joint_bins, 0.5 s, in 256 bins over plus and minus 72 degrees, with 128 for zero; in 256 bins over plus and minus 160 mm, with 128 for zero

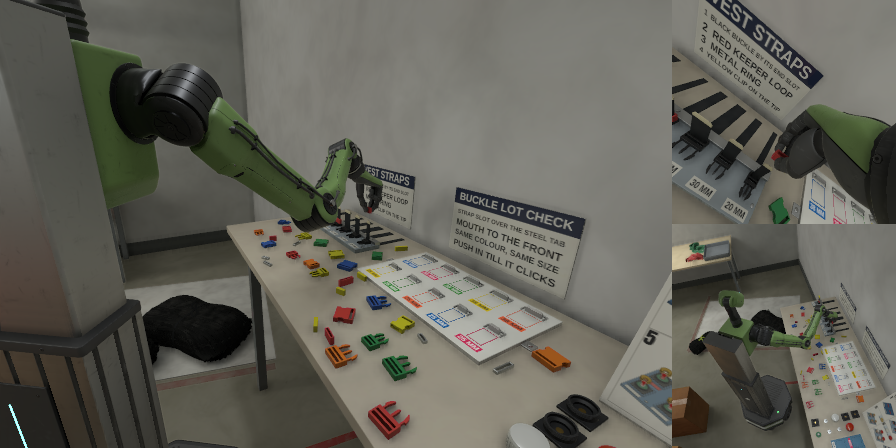R joints 35 31 81 -87 39, 603 -470 141, 2 -6 -100, 63 -78 6, 5, tips 15 37 124, 24 57 125, 6 56 125, -10 42 56. Torso joints 705. Base. Camera -466 -478 439, 94 10 -32, 11 -99 1

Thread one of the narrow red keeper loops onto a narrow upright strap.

121 129 130 135 130 0 127 127 129 128 128 128 128 128 128 128 129 128 128 128 128 128
